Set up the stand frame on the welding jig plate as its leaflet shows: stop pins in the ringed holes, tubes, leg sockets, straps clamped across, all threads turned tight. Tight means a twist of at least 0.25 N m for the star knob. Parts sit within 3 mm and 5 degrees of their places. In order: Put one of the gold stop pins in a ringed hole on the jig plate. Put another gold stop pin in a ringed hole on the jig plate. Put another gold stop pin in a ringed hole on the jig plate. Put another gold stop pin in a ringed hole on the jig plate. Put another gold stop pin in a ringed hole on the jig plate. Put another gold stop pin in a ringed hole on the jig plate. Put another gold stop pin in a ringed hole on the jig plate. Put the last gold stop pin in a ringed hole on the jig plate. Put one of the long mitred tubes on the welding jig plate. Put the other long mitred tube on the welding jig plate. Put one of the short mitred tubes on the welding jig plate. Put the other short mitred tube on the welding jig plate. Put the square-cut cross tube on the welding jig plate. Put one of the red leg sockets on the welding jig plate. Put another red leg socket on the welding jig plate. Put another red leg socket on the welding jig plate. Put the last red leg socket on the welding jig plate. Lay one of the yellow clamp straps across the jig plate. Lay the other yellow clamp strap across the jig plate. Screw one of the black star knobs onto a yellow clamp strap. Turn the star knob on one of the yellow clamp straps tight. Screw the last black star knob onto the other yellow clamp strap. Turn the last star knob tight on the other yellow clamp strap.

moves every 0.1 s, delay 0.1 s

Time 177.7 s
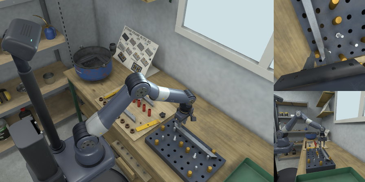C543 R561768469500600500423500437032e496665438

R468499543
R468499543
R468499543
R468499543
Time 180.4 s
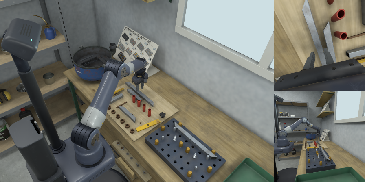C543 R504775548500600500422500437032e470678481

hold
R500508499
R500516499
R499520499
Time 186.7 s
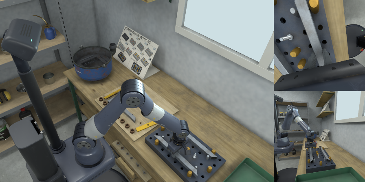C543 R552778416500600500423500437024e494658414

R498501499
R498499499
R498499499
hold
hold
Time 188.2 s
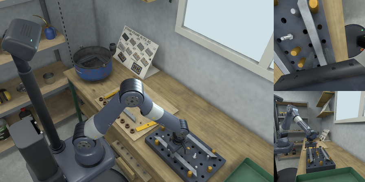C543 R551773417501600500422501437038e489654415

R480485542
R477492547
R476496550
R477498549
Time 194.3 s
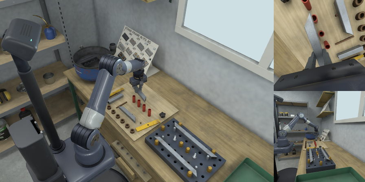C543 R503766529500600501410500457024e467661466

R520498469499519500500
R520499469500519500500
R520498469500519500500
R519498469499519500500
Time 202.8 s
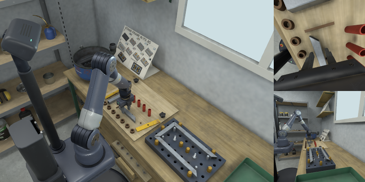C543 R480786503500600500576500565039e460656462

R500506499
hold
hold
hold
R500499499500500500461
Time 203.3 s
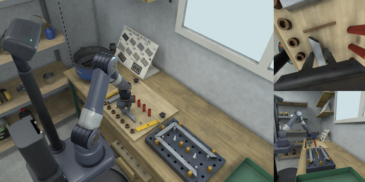C543 R480787503500600500576500565039e460657464

hold
hold
hold
hold
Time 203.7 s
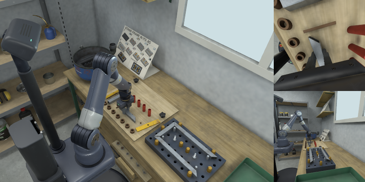C543 R480787503500600500576500565024e460657464

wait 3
R500487499
R501473499
R504460495
R510454489
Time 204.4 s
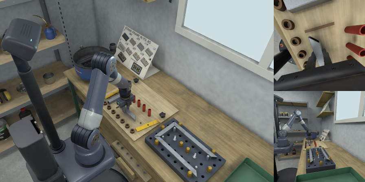C543 R480780503500600500576500565024e457651457

R519459479500498500500
R528470471500495500500
R534482465500491500500
R536491462499488500500
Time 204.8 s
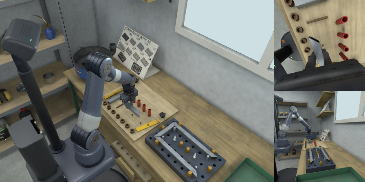C543 R490764493500600501572499569024e457645443

R536496462499485499500
R536498463500483499500
R536499463500482499500
R536500462499482499500
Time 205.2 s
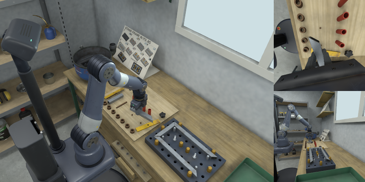C543 R505763477500600501555499584024e463644436

R536500463499482499500
R535500464499482500500
R536499464499482500500
R536500464500482499500
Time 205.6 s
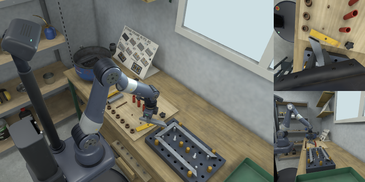C543 R521763460499600501529499596024e470645430

R535500464500482499500
R535499464499482499500
R536499463499482499500
R536500463500482499500
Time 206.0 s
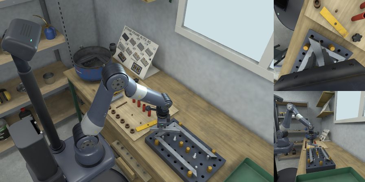C543 R536763445500600501502499600024e478648425

R535500463500482500500
R535499463499481500500
R535499464499482499500
R536499464500482499500
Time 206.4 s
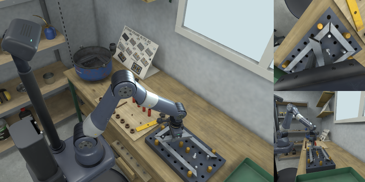C543 R552763428500600501475499597024e488653418

R535499464500482499500
R534500464500482499500
R535500463500484499500
R537501462500486499500
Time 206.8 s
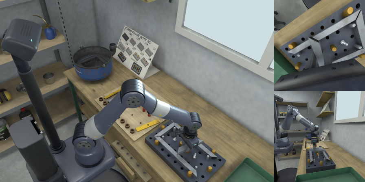C543 R570763410500600501447499585024e498661411

R535503464499489499500
R533506466499492499500
R526508474500496499500
R516510483
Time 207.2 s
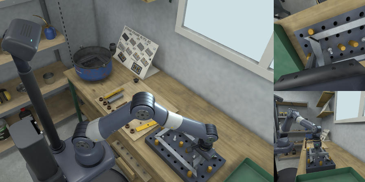C543 R583765397500600500437500578024e507673404

R507506492
hold
hold
hold
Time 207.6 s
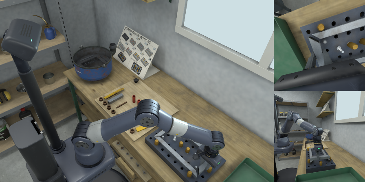C543 R586768394500600501437500578024e509675403

hold
hold
R498498501
hold
R499498501500499500500
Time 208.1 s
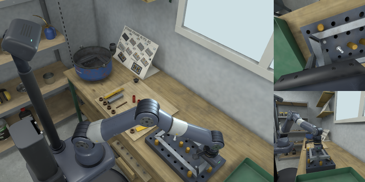C543 R586768394501600501437500578024e509675403

hold
hold
hold
R499505500
R499511501
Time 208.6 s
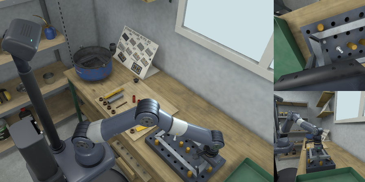C543 R586769394500600500436500577024e509675403

R499512501
R499511500
R499511500
R499511500
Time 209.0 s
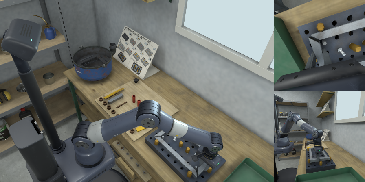C543 R586774394500600500436500577024e511678403

R499511500
R499510500
R499505500
R499500500
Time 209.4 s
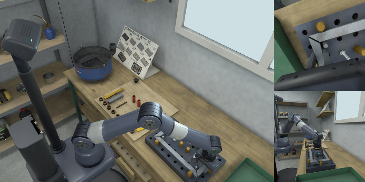C543 R586779394500600500436500577024e512680403

hold
hold
R499500500500500500515
hold
hold
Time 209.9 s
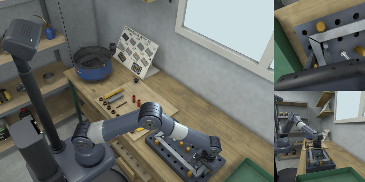C543 R586779394500600500436500577039e512680403

hold
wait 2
R499486500
R499474500
R498473501
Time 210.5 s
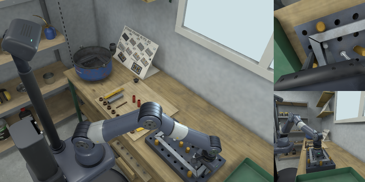C543 R586773394500600500436500577039e511677403

R496480504
R488487512
R478494522
R469498531
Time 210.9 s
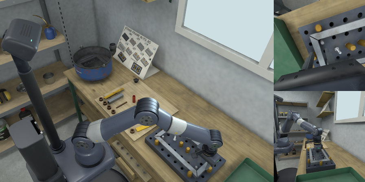C543 R581768399500600500436500577039e506670406

R464499536
R462499539
R461499539
R461499539
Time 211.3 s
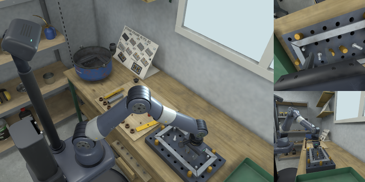C543 R567768414501600500436500577039e496660414

R462499538
R461499538
R461499538
R462499539
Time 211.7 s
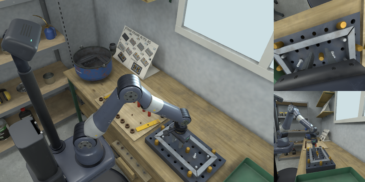C543 R550768431501600500437500577039e486653422

R462500539
R462500538
R463499537
R462499538
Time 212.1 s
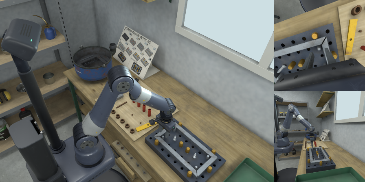C543 R534768448501600500437500577039e477648429

R461500539
R462500539
R462499538501501501500
R462499538
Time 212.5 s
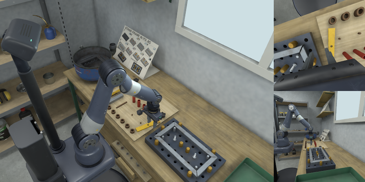C543 R515768467500600500437500578039e469646436

R462500539
R462500539
R463499538
R463499538
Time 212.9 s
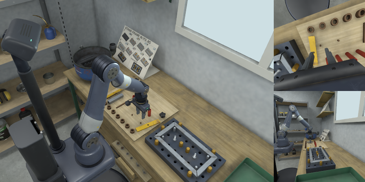C543 R500768483500600500437500578039e462646443

R463500538
R463500538
R463500539
R463500538
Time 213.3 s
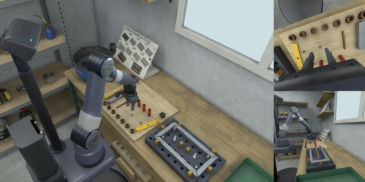C543 R482768502500600500437500578039e455647451

R463501538
R462503539
R462506539
R465510536
